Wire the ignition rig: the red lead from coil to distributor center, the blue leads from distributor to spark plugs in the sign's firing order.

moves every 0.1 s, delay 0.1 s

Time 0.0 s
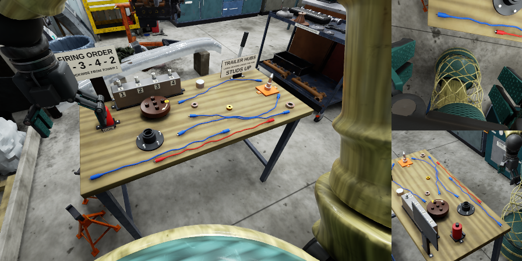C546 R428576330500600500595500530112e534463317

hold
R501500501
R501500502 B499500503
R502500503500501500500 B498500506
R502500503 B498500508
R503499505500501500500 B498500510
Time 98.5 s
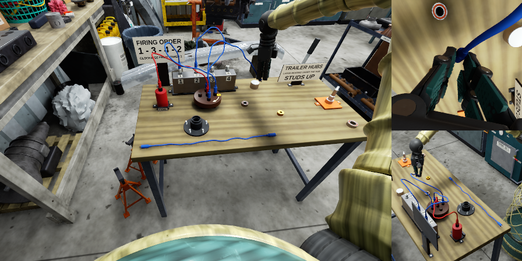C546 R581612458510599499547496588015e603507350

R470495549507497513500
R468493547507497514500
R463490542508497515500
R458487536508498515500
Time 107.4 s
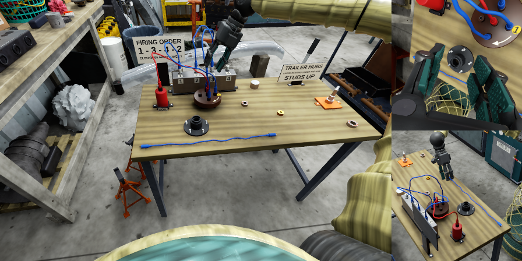C546 R517585429456590493589544508046e626530348

R476503466488515502500e503496496
R474505467488515502500e501496498
R473508468488515502500e499496499
R472511470488515502500e496497501
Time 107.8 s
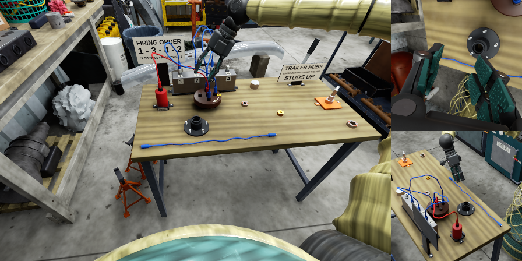C546 R507587415451587488586546480049e628529346

R471513471488514501500e494497503
R470515473488514501503
R469517475488514502500
R468518476488514502500
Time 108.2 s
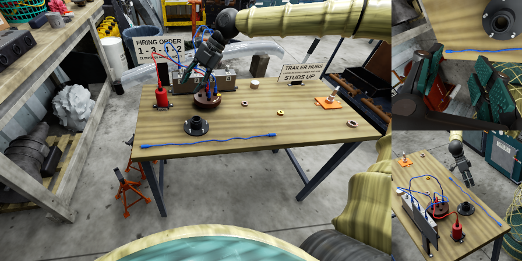C546 R496592404447584485580542456050e625526347

R468520478487514501500e485499511
R468522480487514502500e484502512
R467523481488514503500e484503512
R468522482488514503500e483505513
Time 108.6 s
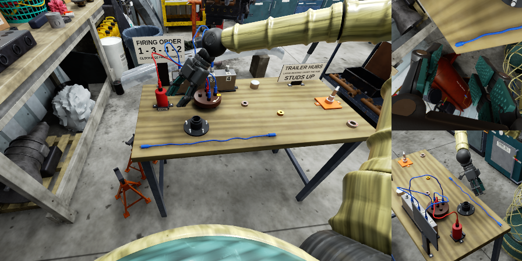C546 R481602393441578480565532431052e619525351

R469523482488514503500
R469523482488514504500
R469523482489514506500
R469523483489515506500
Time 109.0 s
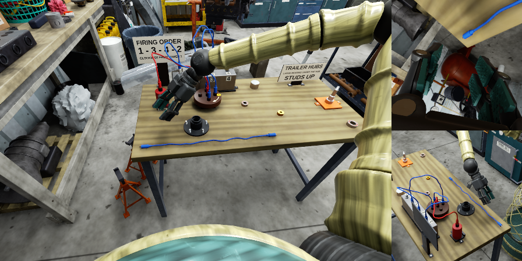C546 R467612385433572480547520414052e611526357

R470523484489515506500e486512513
R471524485490515507500e486517514
R471527485491515507500e485520515
R473529487491514507500e483523516
